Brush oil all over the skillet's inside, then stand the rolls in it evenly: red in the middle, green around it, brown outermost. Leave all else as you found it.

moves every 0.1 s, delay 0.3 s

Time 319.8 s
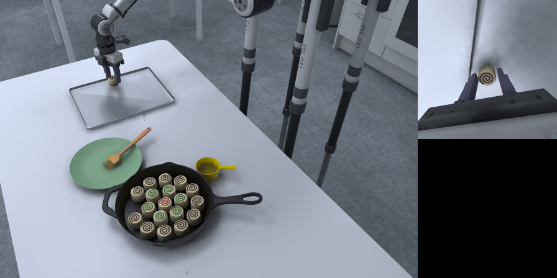C543 R404709554500600500582500443043e471603594

R500500500500500500492
hold
hold
hold
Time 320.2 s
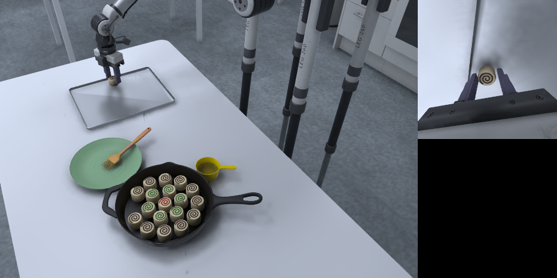C543 R404709554500600500582500443043e471603594

hold
hold
hold
hold
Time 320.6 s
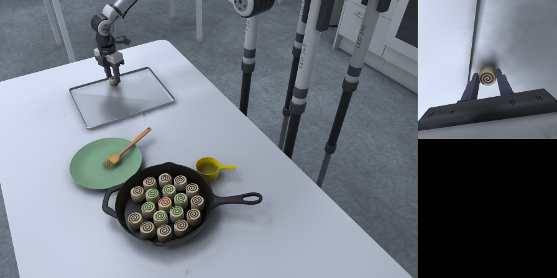C543 R404709554500600500582500443036e471603594

hold
hold
R500499500
R500498500
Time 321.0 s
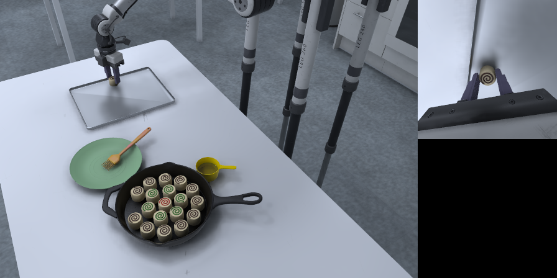C543 R404709554500600500582500443036e471603594

R500493500
R500486500
R501472496500501500500
R503455489500503500500
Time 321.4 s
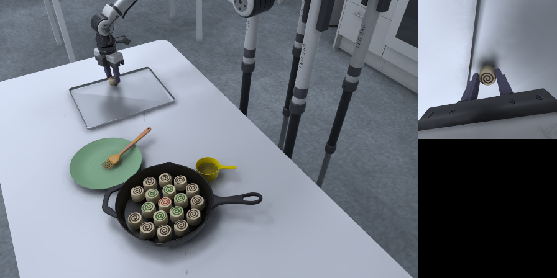C543 R404708554500600500582500443036e471602594

R507455475500508500500
R513472455500515499500
R517491440500519499500e484489480
R517498434500520499500e480493476
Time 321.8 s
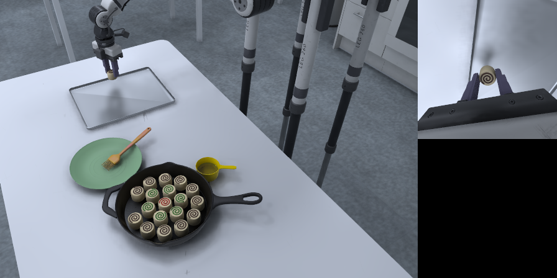C543 R405698552500600500581500441036e473595594

R518499435500520500500
R518499435500521500500
R518500435500521500500e477504471
R518500435499521500500e477513472
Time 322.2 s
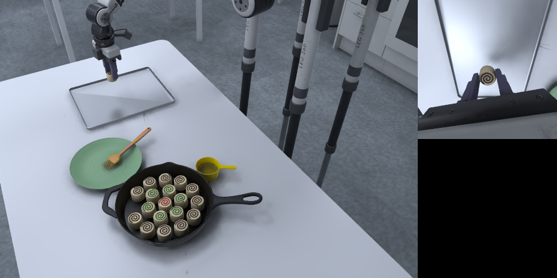C543 R410690531500600500565500424036e469589587

R518500436499521500500
R519499435500520500500
R518499435500520499500
R518499435500521499500
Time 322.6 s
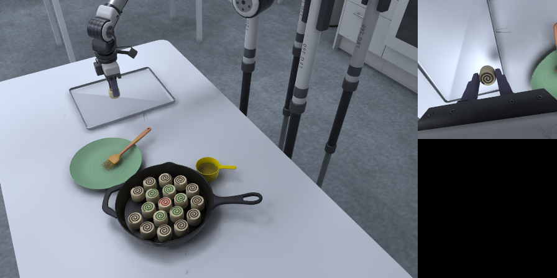C543 R418690505500600500541500409036e459589575

R518500436500521500500
R518499435500521500500
R518499435499521500500
R518499435499521500500
